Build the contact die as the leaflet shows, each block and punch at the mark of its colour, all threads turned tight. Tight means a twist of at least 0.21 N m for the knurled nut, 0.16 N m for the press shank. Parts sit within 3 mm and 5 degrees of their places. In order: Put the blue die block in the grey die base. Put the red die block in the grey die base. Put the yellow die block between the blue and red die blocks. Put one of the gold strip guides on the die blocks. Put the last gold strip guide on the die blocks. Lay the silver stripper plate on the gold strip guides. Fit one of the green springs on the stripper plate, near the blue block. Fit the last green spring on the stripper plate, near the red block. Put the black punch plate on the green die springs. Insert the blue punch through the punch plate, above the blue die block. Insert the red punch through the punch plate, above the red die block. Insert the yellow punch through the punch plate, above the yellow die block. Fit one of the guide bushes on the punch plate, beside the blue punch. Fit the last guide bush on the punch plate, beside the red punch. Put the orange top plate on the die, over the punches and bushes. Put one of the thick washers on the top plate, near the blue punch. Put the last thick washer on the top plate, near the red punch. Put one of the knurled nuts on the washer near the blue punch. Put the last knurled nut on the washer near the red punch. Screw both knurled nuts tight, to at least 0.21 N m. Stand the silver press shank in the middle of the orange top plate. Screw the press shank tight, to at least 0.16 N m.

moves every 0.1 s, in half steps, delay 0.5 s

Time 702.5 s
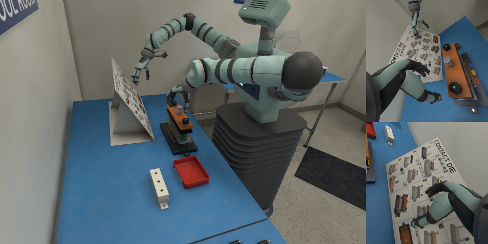C531 R456603518500600500441500420070t512498604i520580605m506581605e513540593 L502597439499600500578501438062t513498604i520423606m505423605e572534378

L494530419497478501500
L496526451499486502500
L500512478
hold
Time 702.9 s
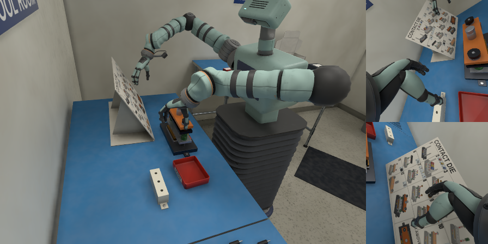C531 R456603518500600500441500420070t512498604i520580605m506581605e513540593 L499597410500600501591500458069t513502604i520420606m505420605e584538371

hold
hold
hold
hold
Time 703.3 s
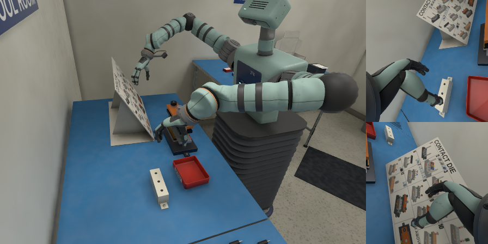C531 R456603518500600500441500420070t512498604i520580605m506581605e513540593 L498603395500600501596500471069t513502604i520420606m505420605e589541369

hold
hold
L501496503
hold
hold
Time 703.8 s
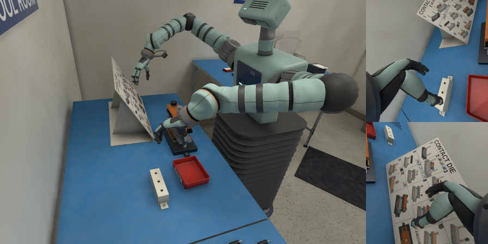C531 R456603518500600500441500420070t512498604i520580605m506581605e513540593 L498603394500600500596500471069t513502604i520420606m505420605e589541368

hold
hold
hold
hold
hold
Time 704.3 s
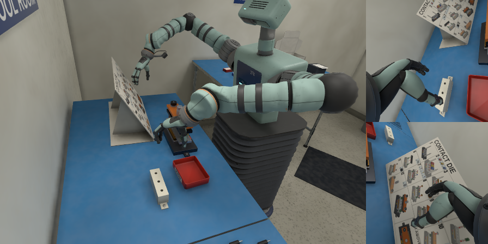C531 R456603518500600500441500420070t512498604i520580605m506581605e513540593 L497603395500600500596500471069t513502604i520420606m505420605e588541368

hold
hold
hold
hold
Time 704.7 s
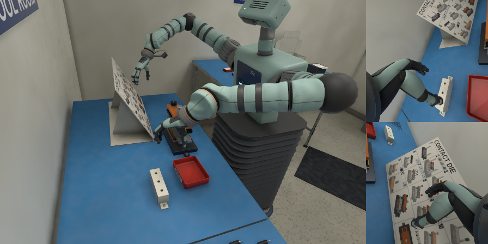C531 R456603518500600500441500420070t512498604i520580605m506581605e513540593 L497603395500600500596500471069t513502604i520420606m505420605e588541368

hold
hold
hold
hold
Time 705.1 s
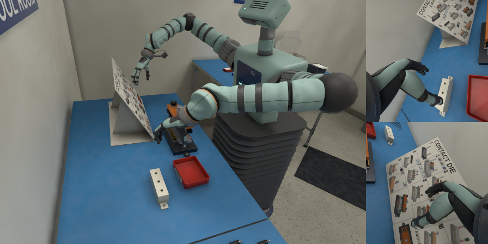C531 R456603518500600500441500420070t512498604i520580605m506581605e513540593 L497603395500600500596500471069t513502604i520420606m505420605e588541368

done
